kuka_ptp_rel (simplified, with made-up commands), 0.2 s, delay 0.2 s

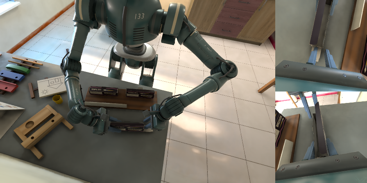R joints 49 7 -48 64 -97 79 -70, 496 70 33, -20 72 -67, 96 27 0, 35. L joints 58 59 -71 106 -93 64 -36, 448 201 34, 10 -42 -90, -97 -23 0, 25. Torso joints 367. Base. Camera 716 186 680, -57 -10 -82, -24 97 6

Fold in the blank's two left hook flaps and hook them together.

R: PTP_REL {A1 -0.04, A2 0.06, A3 -0.02, A4 0.16, A5 -0.04, A6 -0.01, A7 0.12}
R: GRIP(33.0)
